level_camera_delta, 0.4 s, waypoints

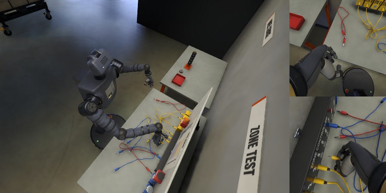R 299 1260 360, 60 80 4, -58 47 -67, 1, tips 15 34 106, 19 56 108, 7 45 63, -11 43 56, -22 42 51. L 161 1172 944, -35 79 -50, -90 -43 -5, 13, tips 17 -27 106, 17 -67 108, 6 -43 74, -10 -40 66, -22 -39 59. Base. Camera 1311, 9 82 57, 99 -11 0

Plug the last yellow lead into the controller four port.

R515495488504492507499t501504498i501493496m500500500r500500500l500500500 L500500500500500500501t499500500i500500500m500500500r500500499l500500500 B500500500
